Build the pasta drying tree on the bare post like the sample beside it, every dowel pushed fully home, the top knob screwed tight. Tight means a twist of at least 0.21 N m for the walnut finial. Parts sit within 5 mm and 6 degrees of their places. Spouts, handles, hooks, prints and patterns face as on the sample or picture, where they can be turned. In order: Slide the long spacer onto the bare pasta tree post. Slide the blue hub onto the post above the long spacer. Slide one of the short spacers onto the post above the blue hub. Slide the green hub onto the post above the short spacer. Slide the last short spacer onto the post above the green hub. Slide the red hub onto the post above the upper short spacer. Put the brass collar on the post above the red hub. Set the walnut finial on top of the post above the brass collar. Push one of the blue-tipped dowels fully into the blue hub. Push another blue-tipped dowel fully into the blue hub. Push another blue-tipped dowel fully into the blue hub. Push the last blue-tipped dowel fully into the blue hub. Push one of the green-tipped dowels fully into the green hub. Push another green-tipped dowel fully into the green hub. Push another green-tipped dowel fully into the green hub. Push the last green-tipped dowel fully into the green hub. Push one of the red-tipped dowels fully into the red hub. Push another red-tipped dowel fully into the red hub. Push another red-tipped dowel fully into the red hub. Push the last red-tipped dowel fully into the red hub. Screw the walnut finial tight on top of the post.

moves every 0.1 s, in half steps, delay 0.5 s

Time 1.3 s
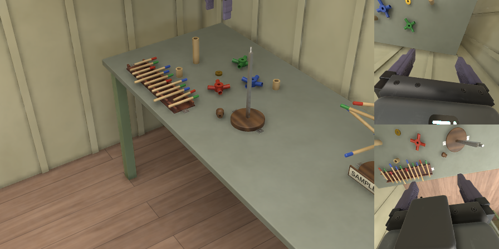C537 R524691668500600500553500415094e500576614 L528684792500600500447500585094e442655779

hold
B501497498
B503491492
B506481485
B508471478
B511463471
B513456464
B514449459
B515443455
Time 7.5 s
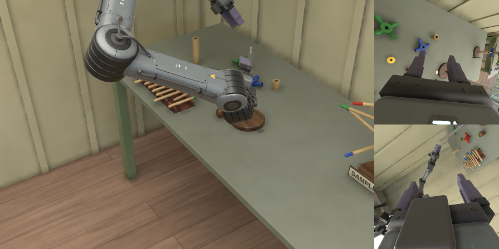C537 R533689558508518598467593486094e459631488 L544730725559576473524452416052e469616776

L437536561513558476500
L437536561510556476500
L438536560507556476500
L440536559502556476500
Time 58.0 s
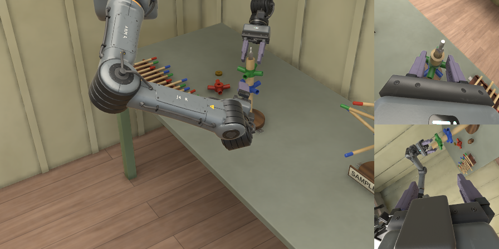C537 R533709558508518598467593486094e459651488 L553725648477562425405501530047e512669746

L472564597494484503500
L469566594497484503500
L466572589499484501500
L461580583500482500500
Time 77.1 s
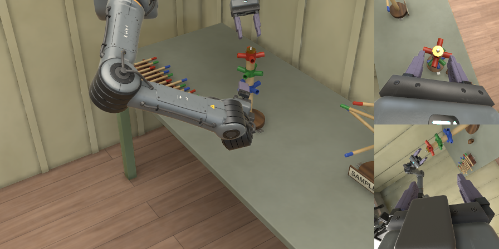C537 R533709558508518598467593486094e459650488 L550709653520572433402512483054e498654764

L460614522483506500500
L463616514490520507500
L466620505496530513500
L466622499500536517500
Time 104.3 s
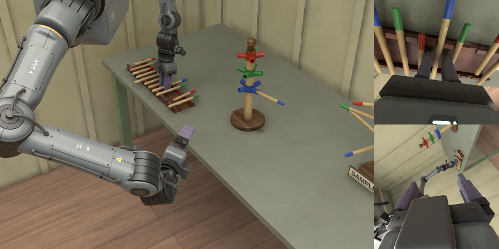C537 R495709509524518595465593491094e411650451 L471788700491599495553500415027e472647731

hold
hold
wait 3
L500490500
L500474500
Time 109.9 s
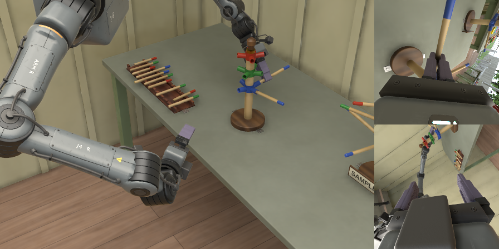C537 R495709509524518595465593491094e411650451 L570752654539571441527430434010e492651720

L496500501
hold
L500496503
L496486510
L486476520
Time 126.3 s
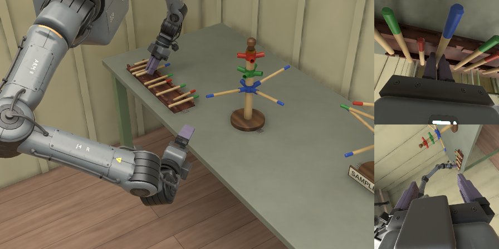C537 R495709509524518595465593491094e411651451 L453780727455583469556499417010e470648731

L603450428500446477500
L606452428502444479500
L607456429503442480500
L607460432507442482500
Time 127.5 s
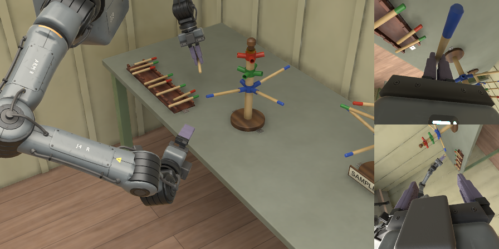C537 R495709509524518595465593491094e411651451 L516752684535589471593469517010e459629736

L510504485
hold
L500500500500500500500
hold
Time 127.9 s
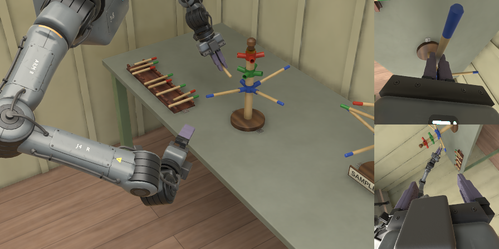C537 R495709509524518595465593491094e411651451 L534751672547586480583464541010e472639733

L501500499
L504500493
L509500486
L512500480
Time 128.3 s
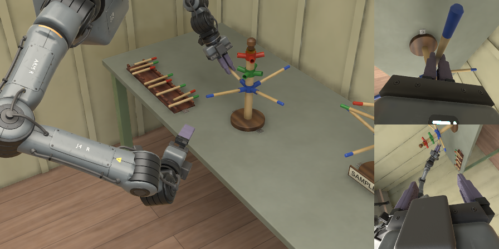C537 R495709509524518595465593491094e411650451 L537751669549585481582463544010e474640732

L513500479499500499500
L514500478
L519498471496502499500
L522498462494504497500
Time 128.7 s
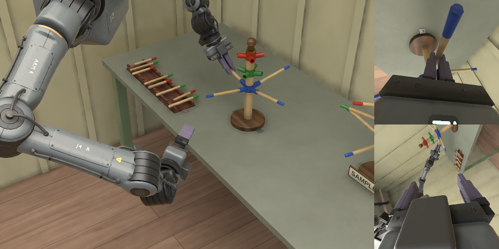C537 R495709509524518595465593491094e411650451 L538751667549585481582463544010e475641731

L525498459
L525496459
L522494462493502496500
L519494468
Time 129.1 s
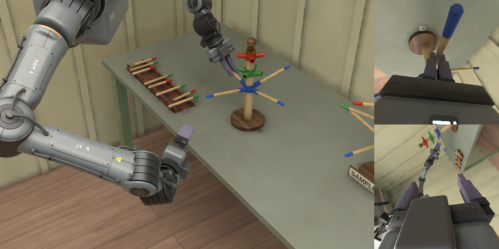C537 R494709510524518595465593491094e411650451 L540752665548586482582463543010e478643730

L516494471
L513496476494502497500
L509498483
L506500492496500499500
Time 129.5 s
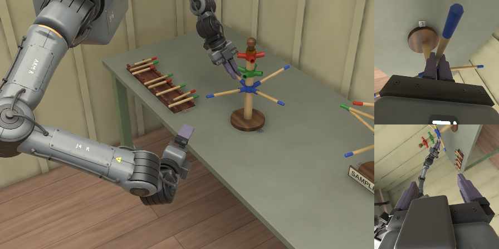C537 R494709510524518595465593492094e411650451 L542752661548586482582463543010e481645728

L501502496
L503502497499500499500
hold
hold
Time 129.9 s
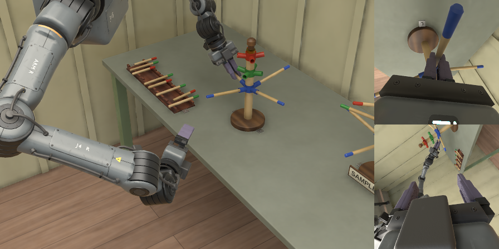C537 R494709510524518595465593491094e411650451 L542752662548586481582463543010e480645728

L500500497500500500517
hold
L500498497
hold
L499498501
L497496503
L491486506
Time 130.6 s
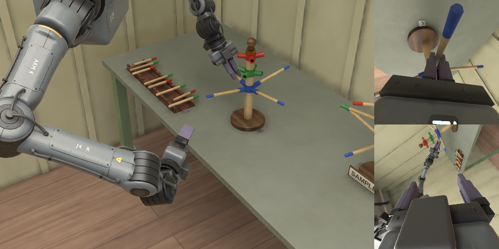C537 R495709509524518595465593491094e411650451 L542752661549585481582463543010e480645729

L486474505
L476464510501504504500
L466460511503512506500
L460478511504526507500
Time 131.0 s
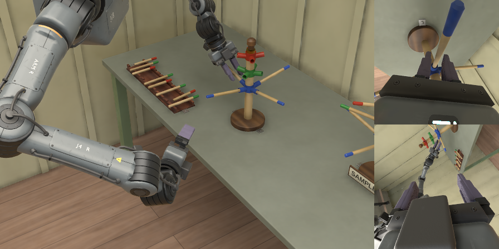C537 R495709509524518595465593491094e411650451 L542752661549585481582463543027e479644729

L453504509504540510500
L438522508503552509500
L422536512501560507500
L416546514498564510500
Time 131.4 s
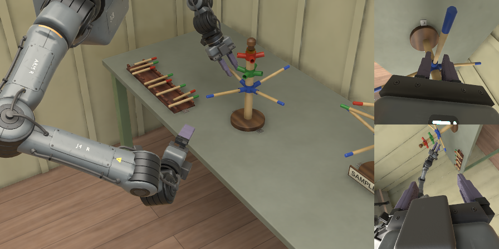C537 R495709509524518595465593491094e411650451 L537746663547586480584464541027e474639732

L418550516501568513500
L425554514504570516500
L429556516507570518500
L433558517511570520500e554536475
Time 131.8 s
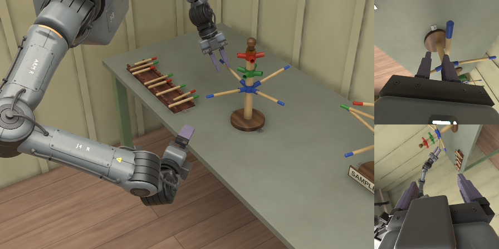C537 R495709509524518595465593491094e411650451 L525747665533589469594469510027e468635734

L437560519517568520500e566540467
L449558516517560517500
L456558512515550513500
L470548507510532507500
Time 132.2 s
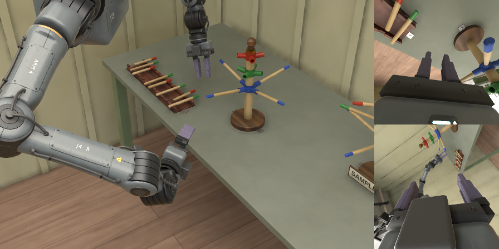C537 R495709509524518595465593491094e411650451 L507759668504592461589479460027e472639733

L484534501
L493518501503502500500
hold
hold
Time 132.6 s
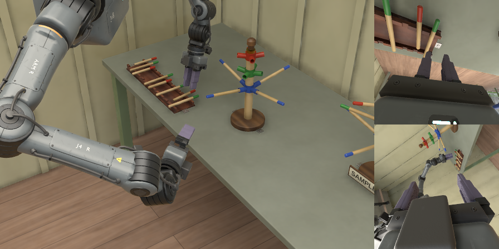C537 R495709509524518595465593491094e411651451 L493773672473594478558498419027e485649725

hold
L497510500
L493522496
L490530493
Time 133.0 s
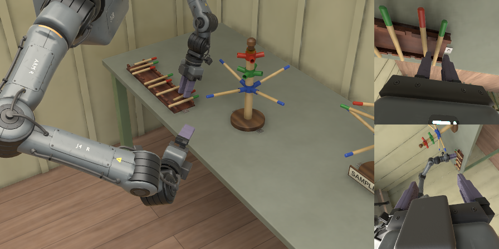C537 R495709509524518595465593491094e411650451 L491778673471594482553500415027e487652722

L490532493
L492530494
L493524496
L497514497
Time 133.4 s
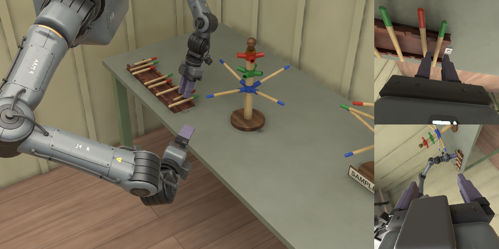C537 R495709509524518595465593491094e411650451 L491780673471594482553500415027e488654721

hold
hold
hold
hold
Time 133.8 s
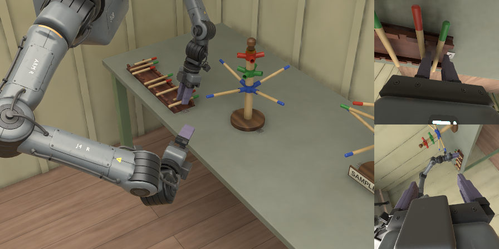C537 R495709509524518595465593491094e411650451 L488786671471594482553500415027e489658719

L500500500500500500473
hold
hold
hold
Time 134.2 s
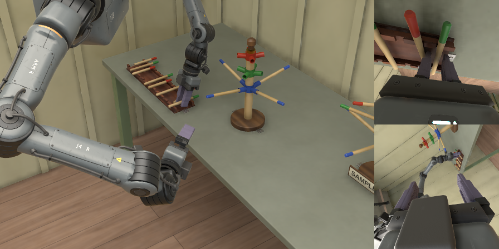C537 R495709509524518595465593491094e411650451 L488788671471594482553500416027e489659718

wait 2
L500492500
L500476500
L503454494499502499500
L509430483500506497500
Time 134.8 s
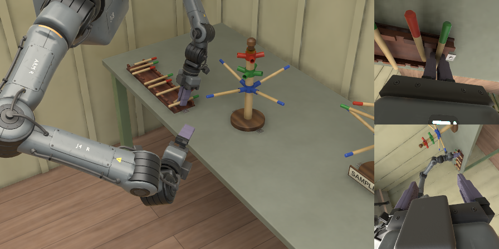C537 R495709509524518595465593491094e411650451 L488788671471594482554500416010e489659718

L518416463501510496500e504460513
L528412442502514493500e518466502
L532412430502518490500
L532412427502520490500
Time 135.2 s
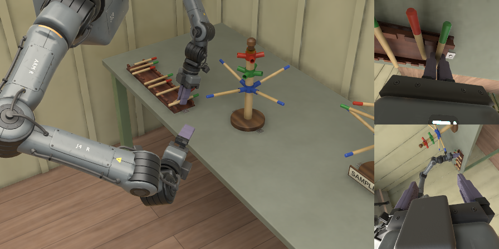C537 R495709509524518595465593491094e411650451 L488782670472594482553500415010e488655721

L535412427499520490500
L538412427499520490500
L536414426499520490500
L541418424499518490500e561476454
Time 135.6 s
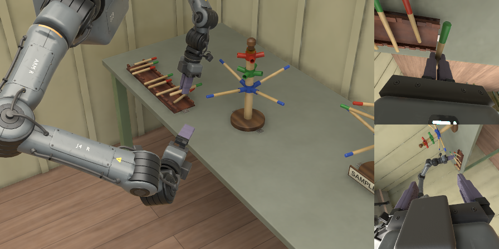C537 R495709509524518595465593491094e411650451 L493765661475596485546498411010e490648722

L546424421499518490500
L555432422499518490500
L562452426497516494500
L570478437497512497500
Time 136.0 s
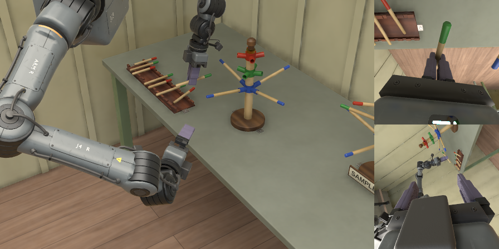C537 R495709509524518595465593491094e411650451 L501745645481598488531494405010e500645716

L583494447497518497500e543478441
L600498453499528499500e546466430
L611496462500538500500e546458419
L614494471500544500500e542456414
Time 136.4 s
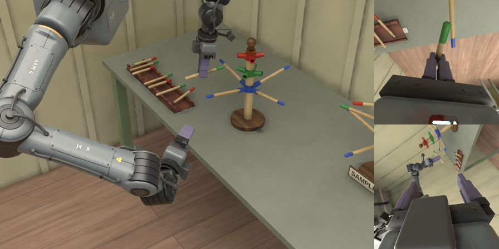C537 R495709509524518595465593491094e411651451 L512729628487599489517491402010e514640703

L618496486503542497500e535466416
L617504503506534497500e525484420
L614514523504524496500e518494435
L610522544504516496500
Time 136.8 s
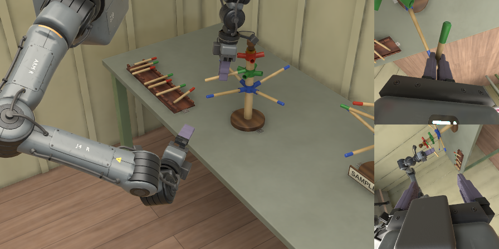C537 R495709509524518595465593491094e411650451 L532728616486598490499490400010e524633687

L598526558506508494500
L585528559506506494500
L560524550506510497500
L528516532507516502500
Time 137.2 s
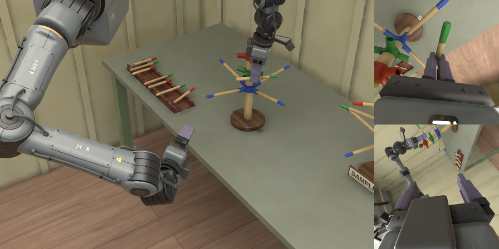C537 R495709509524518595465593491094e411650451 L558728615484599497471492405010e530628669

L498510521508516503500
L479508515506512503500
L477506514503506503500
L489502508501502501500
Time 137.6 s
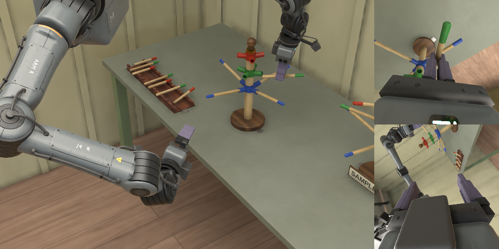C537 R495709509524518595465593491094e411650451 L578733626487599502463497407010e531632659

hold
hold
L500502500
L496502501
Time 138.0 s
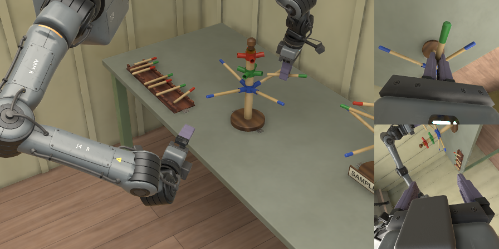C537 R495709509524518595465593491094e411650451 L577735631485599507453500411010e531632659

L489502505
L483504511
L480506514501500501500
L480508514
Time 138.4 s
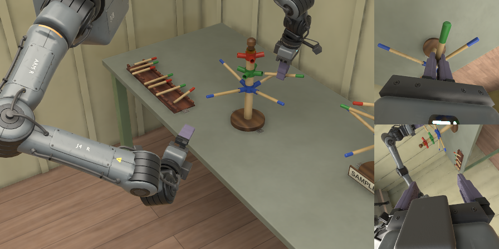C537 R495709509524518595465593491094e411650451 L577735631485599508453500412010e531632659

L476510515501498504500
L466512522
L464514524
L466514522503500506500
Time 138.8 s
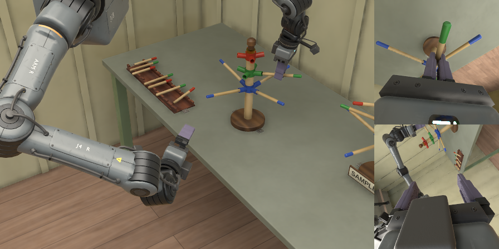C537 R495709509524518595465593491094e411650451 L574736633485599508453500412010e531631663

L467514524
L473512521
L474512519504500504500
L477512517
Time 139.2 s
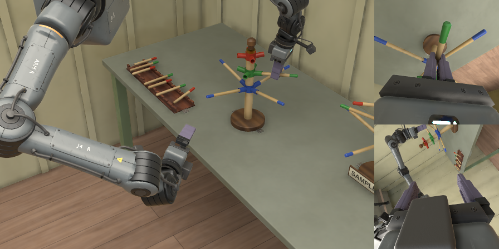C537 R495708509524518595465593491094e411650451 L571736634485599508454500411010e530631668

L483510511504502504500
L489508508503502503500
L494504503503502500500
L497504503
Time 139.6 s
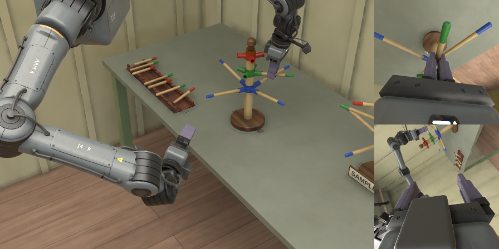C537 R496708508524518595465593491094e411650451 L569737635484599507454499411010e530631671

L497504503
L497504503500502500500
hold
L497502503500500500500
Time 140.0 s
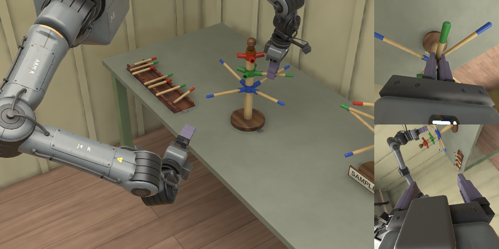C537 R495709509524518595465593491094e411650451 L569737635484598508454500411010e530631669

hold
L497502503500500500517
hold
hold
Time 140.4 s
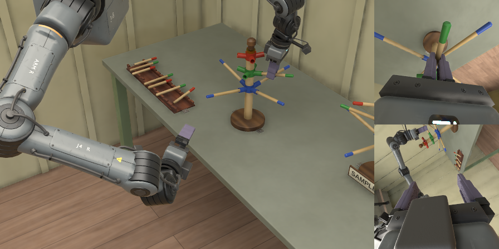C537 R495709509524518595465593491094e411650451 L569737635485598508453500412010e530631669

L499500501
hold
L501496499
L501492499
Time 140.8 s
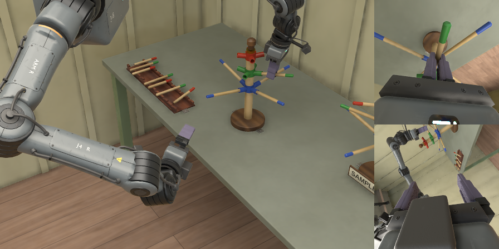C537 R495709509524518595465593491094e411650451 L569737635485599508453500412012e530631669

L503486500
L504474499
L506462497
L507460496
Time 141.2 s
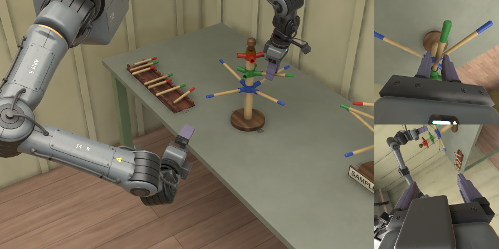C537 R495709509524518595465593491094e411650451 L569736635485598508453500412027e530631670

L506470497
L501484499
L500494500
hold
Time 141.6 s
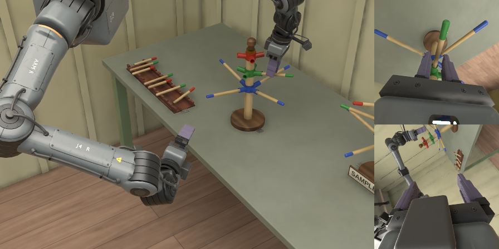C537 R495709509524518595465593491094e411650451 L570731635485598508453500412027e530628670

hold
hold
R500490500e499494501 L500492500e500486497
R500476500e499478501 L500476500e500470497
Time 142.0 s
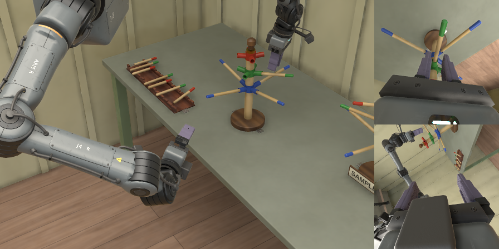C537 R495709509524518595465593491094e411650451 L570727635485598508453500412027e530625670

R500462500e499464501 L501460499e500460500
R500450500e497456500 L500452500e500454500
R500448500e496454501 L499448501e499452501
R500454500e497456500 L500452500e500454500
R500462500e500460500 L500462500e501462499
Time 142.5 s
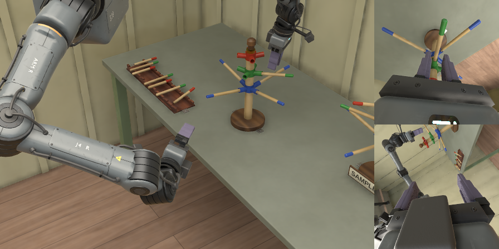C537 R495706509524518595465593491094e410648452 L570724635485598508453500412027e530622670

R500464500e503462500 L500466500e501464499
R500470500e506460500 L500470500e500466497
R500486500e504474499 L500484500
hold
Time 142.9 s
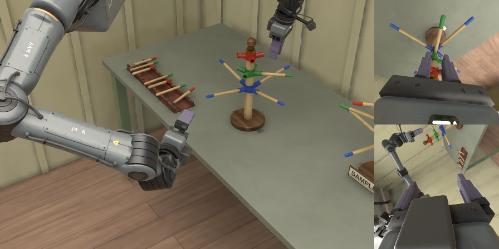C537 R495695509524518595465593491094e410638452 L570713635485598508453500412027e530611670

hold
hold
hold
L490492507497498500500
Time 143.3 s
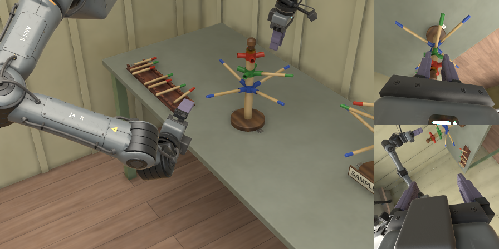C537 R495689509524518595465593491094e411631451 L570707635485598508453500412027e530605670

L477482517494496500500
L457470533490488498500
L436462546486482500500
R499500501 L417464553486472500500
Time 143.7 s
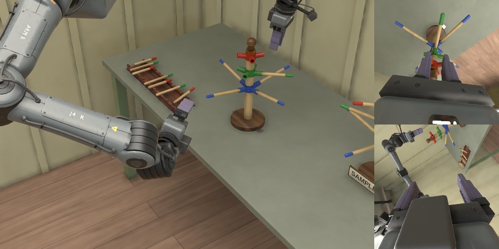C537 R495689509524518595465593491094e411631451 L570707635485598508453500412027e530605670

L406476550486464500500
L405498545492460500500e423506605
L406522544496460501500e427516585
L412546544499466501500e433528568
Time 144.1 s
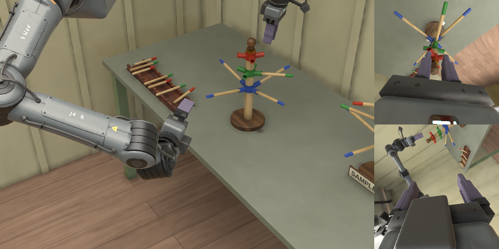C537 R495689509524518595465593491094e411631451 L559700643485599498463492407027e523602688

L414564547501470501500e440530556
L420572547503474500500
L424578548503476500500
L427580548503476500500
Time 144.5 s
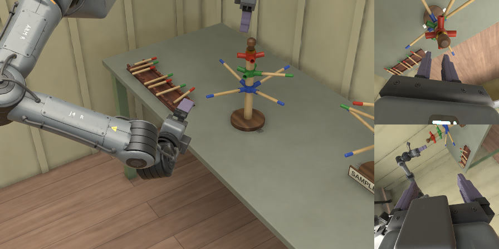C537 R495689509524518595465593491094e411631451 L540700652488599489489488401027e507603713

L429582547504478501500
L430582546504480501500
L433584546506480500500
L433584549506480500500
